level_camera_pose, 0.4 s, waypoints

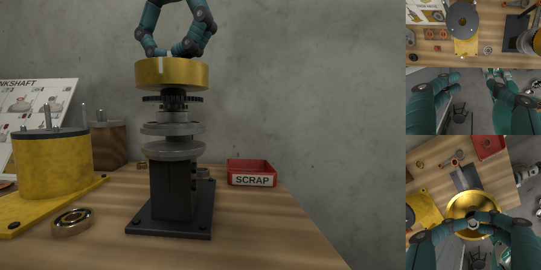R -42 -70 269, 0 100 1, 89 0 -46, 11, tips 0 -16 129, 12 9 129, -12 14 130. L -278 -142 206, 0 100 0, 99 1 -14, 46, tips 0 32 145, 12 -31 146, -12 -31 146. Base. Head -5 8. Camera 170, 0 14 99, 100 0 0
R489482317500600501589500454011t500500500i500500500m500500500 L431465301500600500599501486046t500500500i500500500m500500500 B500500500 E500500

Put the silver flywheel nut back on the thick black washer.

R489483317500600501519501402000t500505498i500498500m500493496 L431465302500600501599500486047i500499500 E503499
